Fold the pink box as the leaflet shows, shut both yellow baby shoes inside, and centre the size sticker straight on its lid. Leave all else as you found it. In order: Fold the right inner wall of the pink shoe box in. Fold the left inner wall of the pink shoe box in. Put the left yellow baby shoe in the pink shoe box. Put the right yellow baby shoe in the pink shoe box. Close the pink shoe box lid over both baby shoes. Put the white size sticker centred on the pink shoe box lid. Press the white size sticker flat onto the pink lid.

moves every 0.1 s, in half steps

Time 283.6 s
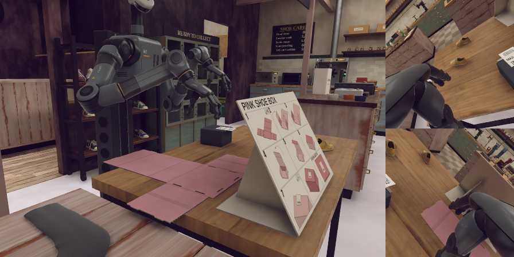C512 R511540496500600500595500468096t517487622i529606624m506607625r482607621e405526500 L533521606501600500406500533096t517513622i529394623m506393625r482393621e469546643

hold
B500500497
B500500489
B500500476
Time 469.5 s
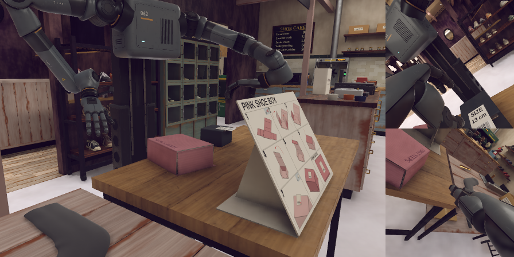C512 R413557488500600500545500410028t558603574i533642597m506653601r478644597e357441475 L549530536460589523576546455059t517492623i527416625m506415625r484414621e563465588

R500538500e503538499 L500538500e501538498
R499550502e500550500 L500550500e499546497
R500550500e500552500 L500552500e497548497
R500542500e500542500 L500542500e499542497
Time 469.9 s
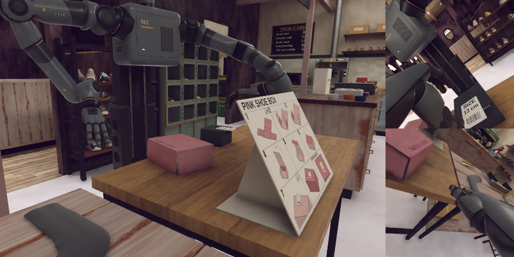C512 R413568488500600500545500410028t558603574i533642597m506653601r478644597e357451475 L549541536460588524576547455059t517492623i527416625m506415625r484414621e563474587

R500538500e500540500 L500538500e501538498
R500538500e500538500 L500538500e500538500
R500536500e500536500 L500536500e502538501
R500524500e500526500 L498524499e503532503
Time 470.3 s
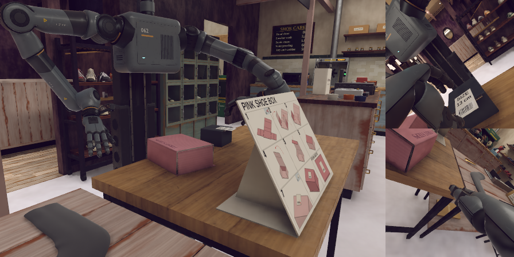C512 R413576488500600500545500410028t558603574i533642597m506653601r478644597e357459475 L549549536460588524576547455059t517492623i527416625m506415625r484414621e563482587

R500510500 L500510500
hold
R499500502
hold
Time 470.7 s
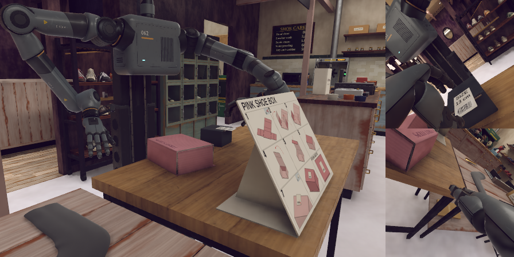C512 R413576488500600500545500410028t558603574i533642597m506653601r478644597e357460475 L549549536460589523576546455059t517492623i527416625m506415625r484414621e563484588

hold
Lt500488500i501491500m500488500r499489500
Lt498480501i500495500m500485500r499486499
Li500496500m500485499r499486498
Lt500482500i500498500m500492499r499486497
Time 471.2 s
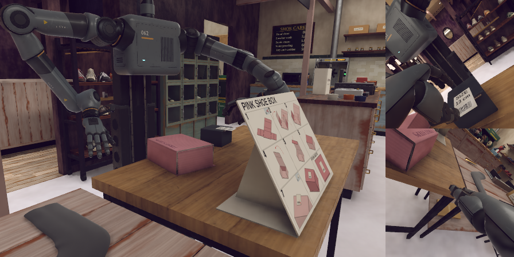C512 R413576488500600500545500410028t558603574i533642597m506653601r478644597e357460475 L549549536460589523576546455052t515474624i528410625m506400624r483400620e563484588

Lt502485499i500498501m500497500r499487497
Li500498500r499490498
Li500497500r499493498
Lt500499500i500496500r499495499
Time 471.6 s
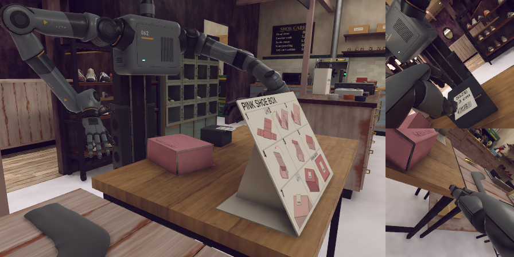C512 R413576488500600500545500410028t558603574i533642597m506653601r478644597e357460475 L549549536460589524576546455042t517461623i528406625m506398625r481387617e563484588

Li500497500r500495499
Li500497500r500496499
Li500496500r500496499
Lr500496499
L500504500501500503500i500497499
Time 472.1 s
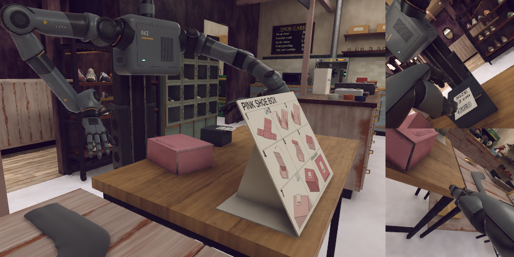C512 R413576488500600500545500410028t558603574i533642597m506653601r478644597e357460475 L549549536460588524576547455046t517462623i528400625m506398625r481380616e563484588

L501528496503500505500e495504475
L504554495503500505500e491506455
L504562495503500503500e488510454
L498554499e487516468
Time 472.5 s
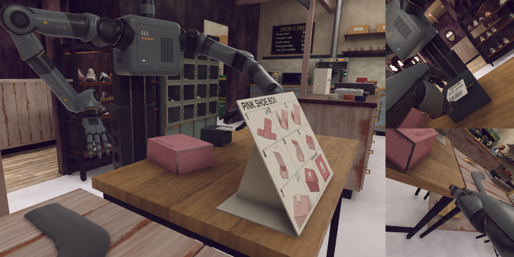C512 R413576488500600500545500410028t558603574i533642597m506653601r478644597e357460475 L550558535457586525575550456046t517462623i529399625m506398625r481379616e561486580

L487536506500500500500
L479520512
L479504514
L482492511
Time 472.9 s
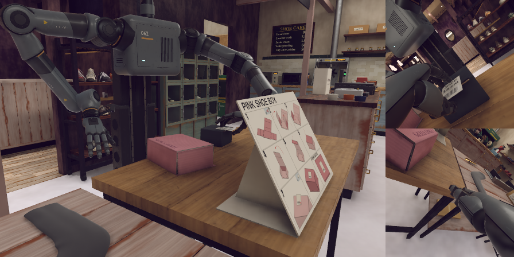C512 R413576488500600500545500410028t558603574i533642597m506653601r478644597e357460475 L546563538457586526575550456046t517462623i529399625m506398625r481379616e560488581

L488482505499500497500
L492478504497500495500
L495480503494500492500
L494482504493500489500
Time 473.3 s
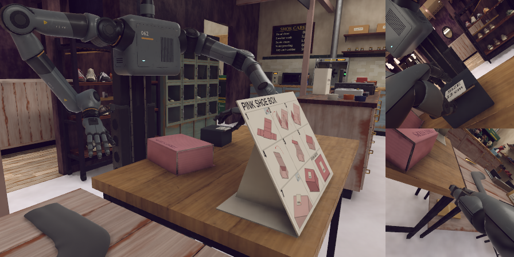C512 R413576488500600500545500410028t558603574i533642597m506653601r478644597e357460475 L544559538461589523577545455046t517462623i529399624m506398625r481379616e563485586

L494482504493500489500
L492484504494500492500
L495490503497500495500
hold
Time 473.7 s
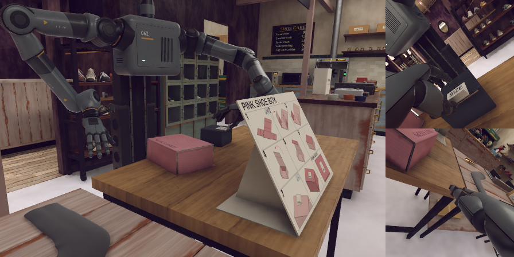C512 R413576488500600500545500410028t558603574i533642597m506653601r478644597e357460475 L543557539466592520579539453046t517462623i529399624m506398625r481379616e564481591

hold
hold
Li499506501m500515500
Li499515502
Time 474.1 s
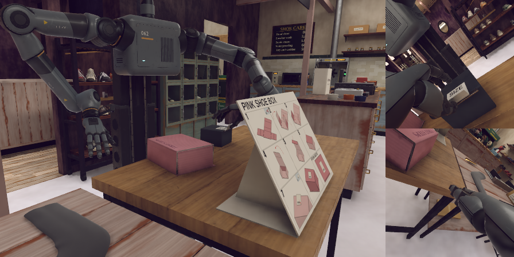C512 R413576488500600500545500410028t558603574i533642597m506653601r478644597e357460475 L543557539466592520579539453041t517462623i528402625m506406625r481379616e564481591

Li499515502m500514500
Li499515501m500512500
Li499515500m500511500
Li499515499m500511500
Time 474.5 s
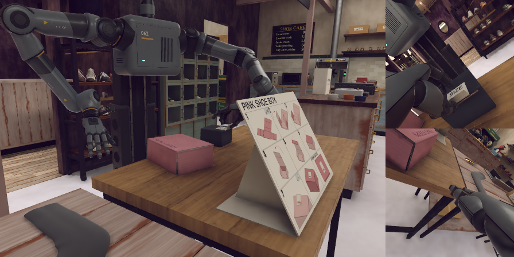C512 R413576488500600500545500410028t558603574i533642597m506653601r478644597e357460475 L543557539466592520579539453023t517462623i526422627m506422625r481379616e564481591

Li499515498
Li499514497
Li499514497
Li499512497
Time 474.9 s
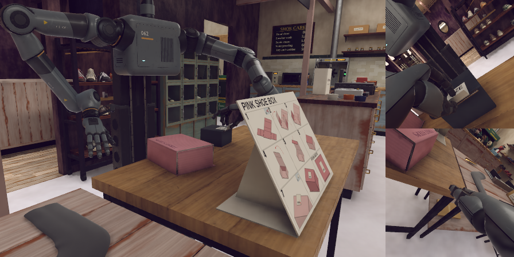C512 R413576488500600500545500410028t558603574i533642597m506653601r478644597e357460475 L543557539466592520579539453012t517462623i525440623m506426625r481379616e564481591

Li499511497
Li499511496
Li499508497
L497492503t500497499i499511496
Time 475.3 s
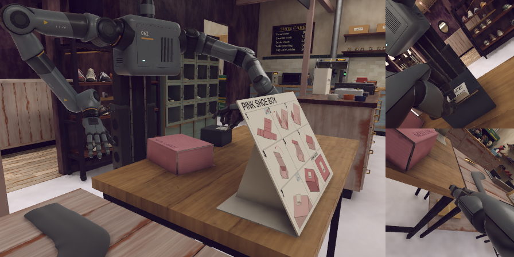C512 R413576488500600500545500410028t558603574i533642597m506653601r478644597e357460475 L543556539466592520579539453009t517464624i524450621m506427625r481379616e564481591

L492484504499500497500t501492497i499511495
L490480505496500492500t501489496i499511494e507476517
L487480506495500490500t502486496i499512493
L482478509493500489500t502483495i499512493
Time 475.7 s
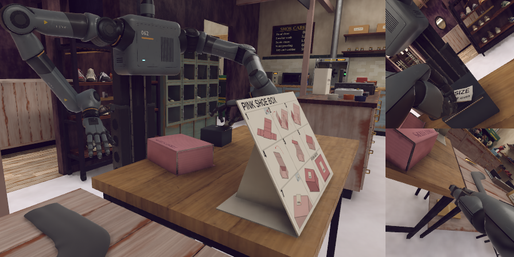C512 R413576488500600500545500410028t558603574i533642597m506653601r478644597e357460475 L541552540471594517581533453005t516462623i524454619m506427625r481379616e566477594

L480476510493500489500t503482494i499511493
L479472512493500489500t504482494
L479470512493500489500
L479464512494500492500
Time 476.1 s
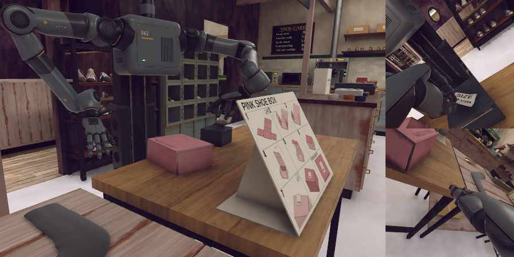C512 R413576488500600500545500410028t558603574i533642597m506653601r478644597e357460475 L537546543480597511584523451004t515461623i524453619m506427625r481379616e567471601

L482456511497500495500
L487446506502500501500
L492444504503500505500
L497464503503500505500
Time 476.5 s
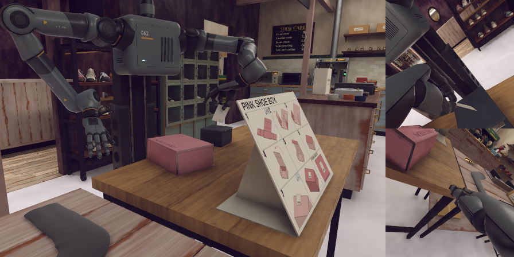C512 R413576488500600500545500410028t558603574i533642597m506653601r478644597e357460475 L534535544479597512584524451004t515460623i524453619m506427625r481379616e567466605

L500486500
hold
hold
L487500481504484501500e501500490
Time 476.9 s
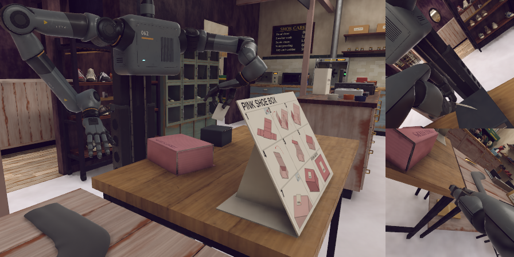C512 R413576488500600500545500410028t558603574i533642597m506653601r478644597e357460475 L534535544479597512584525452004t515460623i524453619m506427625r481379616e567465605

L475500460508468502500e502504482
L469498452508464502500e501508484
L469498452508464502500e500508485
L469498452508462502500e501506492
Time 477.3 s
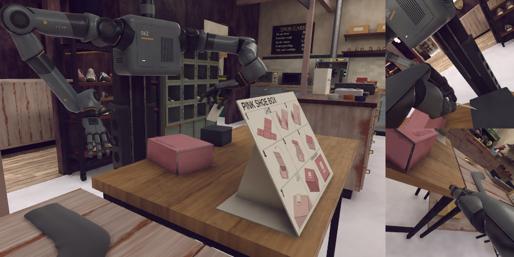C512 R413576488500600500545500410028t558603574i533642597m506653601r478644597e357460475 L527535534474596512593528478004t515460623i524453619m506427625r481379616e567467602

L469498452506462502500e501502492
L469498454506462502500e500504494
L469498454506462502500
L469500454508462502500
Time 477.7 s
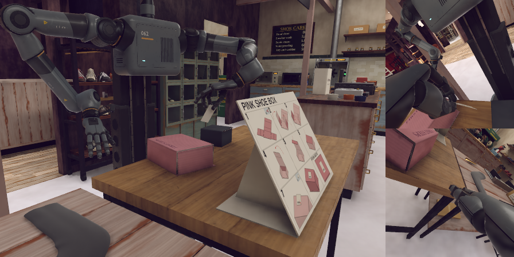C512 R413576488500600500545500410028t558603574i533642597m506653601r478644597e357460475 L520534524470595509595530506004t515460623i524453619m506427625r481379616e567468600

L469500452508464502500
L469498452506464502500
L469498454506462502500
L469498454506462502500
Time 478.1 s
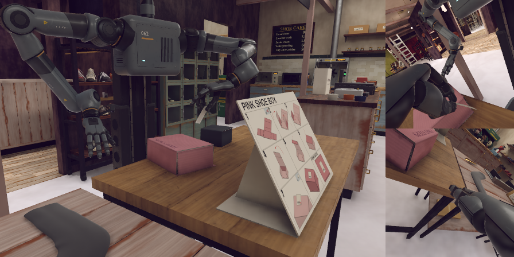C512 R413576488500600500545500410028t558603574i533642597m506653601r478644597e357460475 L513534514466594506589530533004t515460623i524453619m506427625r481379616e567469598

L469500454506462502500e501492490
L469502454506462502500
L469506454506464502500
L467506454506464502500
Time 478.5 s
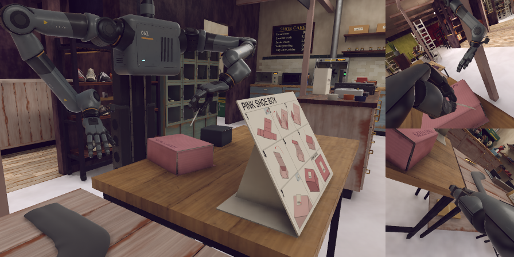C512 R413576488500600500545500410028t558603574i533642597m506653601r478644597e357460475 L506535504464593501577528558004t515460623i524453619m506427625r481379616e567468595

L467508454508462501500
L467508454506462500500
L468508456506464502500e500456454
L474506464504470501500e497450451
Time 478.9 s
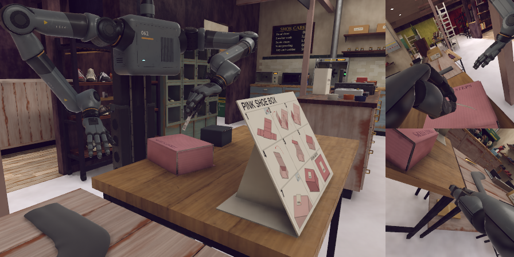C512 R413576488500600500545500410028t558603574i533642597m506653601r478644597e357460475 L500536495464593498560525576004t515460623i524453619m506427625r481379616e567463587

L481504473502478501500e496458461
L484504478502482501500e495478469
Re500500500 L483504480504484501500e496510486
L474506475506480502500e498576508
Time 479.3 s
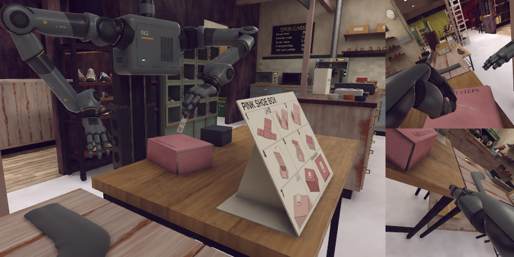C512 R413576488500600500545500410028t558603574i533642597m506653601r478644597e357460475 L495537488464593495547522586004t515460623i524453619m506427625r481379616e566458580

L471510465506470502500e491628522
L470512457506462502500e478638516
L473508453506462502500
L481506467504472501500
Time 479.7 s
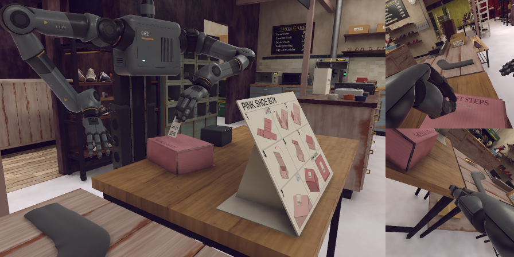C512 R413576488500600500545500410028t558603574i533642597m506653601r478644597e357460475 L488539479464593491523519595004t515460623i524453619m506427625r481379616e563483581

hold
hold
L501500503498500499500
hold
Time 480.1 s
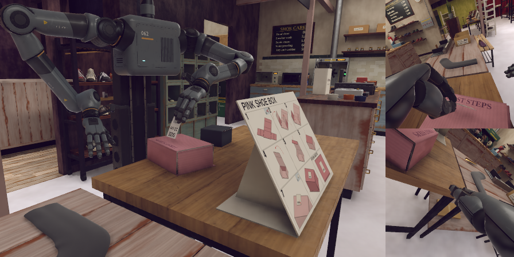C512 R413576488500600500545500410028t558603574i533642597m506653601r478644597e357460475 L488539479465593489521519596004t515460623i524453619m506427625r481379616e561487581

hold
L502506494501498504500
L507512492501496509500
L509514490501494511500
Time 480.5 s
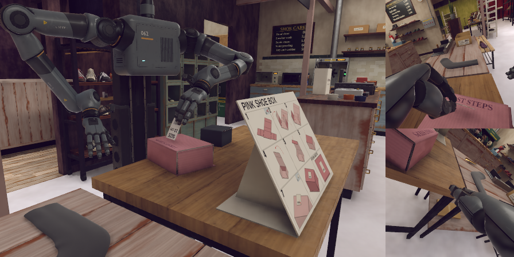C512 R413576488500600500545500410028t558603574i533642597m506653601r478644597e357460475 L489541477461592489518519596004t515460623i524453619m506427625r481379616e561488582

L509512492501494509500
L506508496
L503502499499500502500
hold
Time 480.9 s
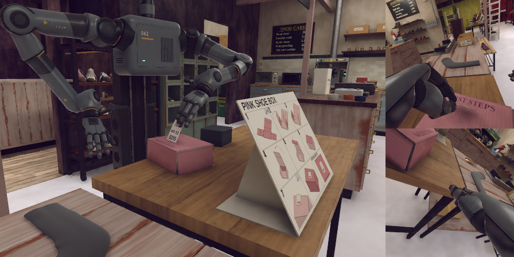C512 R413576488500600500545500410028t558603574i533642597m506653601r478644597e357460475 L490542477458590488516520597004t515460623i524453619m506427625r481379616e560490582

L500500500
hold
L500504500499498502500
L499506502
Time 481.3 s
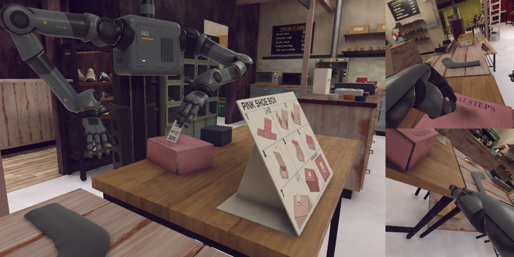C512 R413576488500600500545500410028t558603574i533642597m506653601r478644597e357460475 L490543477458590488515520597004t515460623i524453619m506427625r481379616e560490582

L499508502499498502500
L501508503
L505510504503500497500
L508514507507500492500
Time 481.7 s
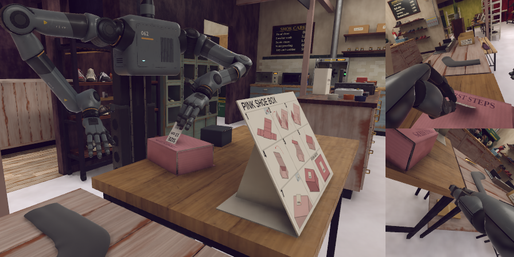C512 R413576488500600500545500410028t558603574i533642597m506653601r478644597e357460475 L491545477459591489515519597004t515460623i524453619m506427625r481379616e559491583

L510516507507500490500
L510518507510500489500
L508520507511500487500
L506520506511500487500
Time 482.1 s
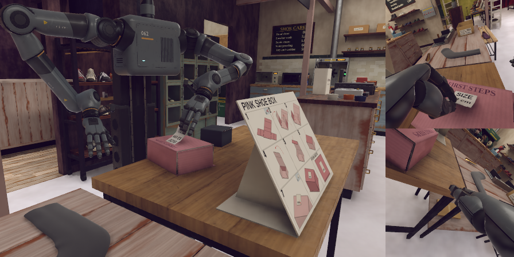C512 R413576488500600500545500410028t558603574i533642597m506653601r478644597e357460475 L493549479467594495516510598004t515460623i524453619m506427625r481379616e560490581

L505518504508500488500
L503518503508500488500
L501518503507500490500
L500516500506500494500
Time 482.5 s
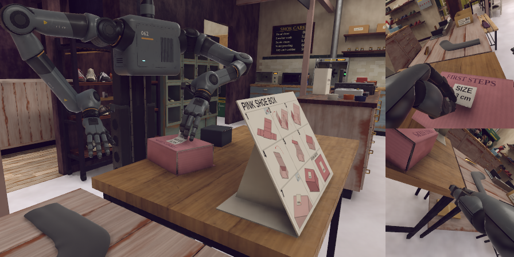C512 R413576488500600500545500410028t558603574i533642597m506653601r478644597e357460475 L494553480475597501516503599003t515460623i524453619m506427625r481379616e559489578

L498512499504500493500
L498512499504500493500
hold
hold
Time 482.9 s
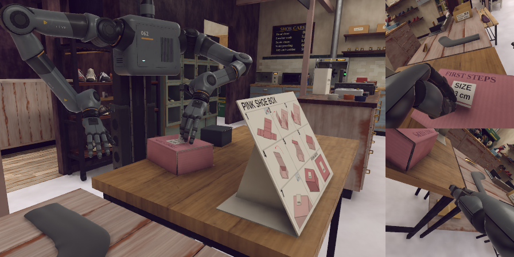C512 R413576488500600500545500410028t558603574i533642597m506653601r478644597e357460475 L494555480478598503516500599003t515460623i524453619m506427625r481379616e558490576

hold
L502504501
L501508503
L501512503
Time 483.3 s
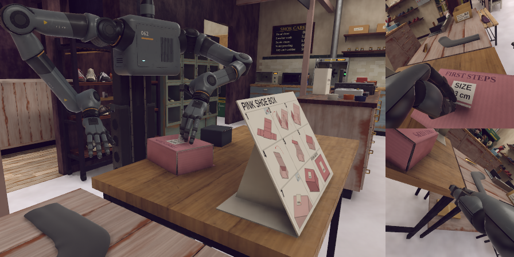C512 R413576488500600500545500410028t558603574i533642597m506653601r478644597e357460475 L494555480478598503516501599003t514460623i524453619m506427625r481379616e558490576

L501514503t503502501i500501500
L501514503t506502500
Lt509500499i500502499
Lt511500499
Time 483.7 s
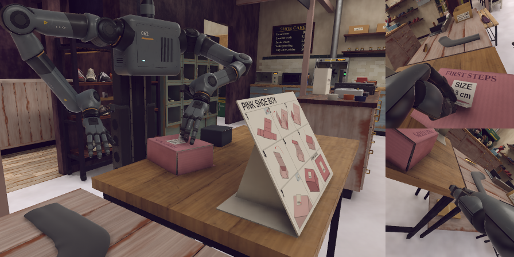C512 R413576488500600500545500410028t558603574i533642597m506653601r478644597e357460475 L494556479478598502516501599006t516462623i524452620m506427624r481379616e558490576

Lt512497498i500504497
Lt512507500i500506497
Lt511521501i499508496m500497501
Lt511528501i499509496m500494502
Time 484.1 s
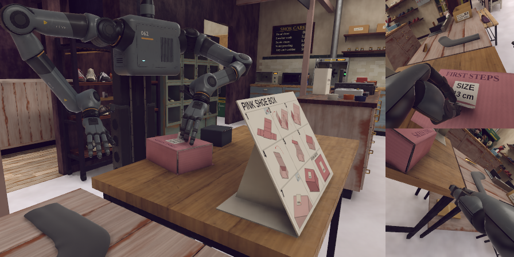C512 R413576488500600500545500410028t558603574i533642597m506653601r478644597e357460475 L494556480478598502516501599013t524473623i523456618m506430623r481379616e558490576

Lt508529499i499509496m500490503
Lt499523499i500503499m500489503
Lt496517498i500496502m500487503
Lt496514498i501492504m500487503
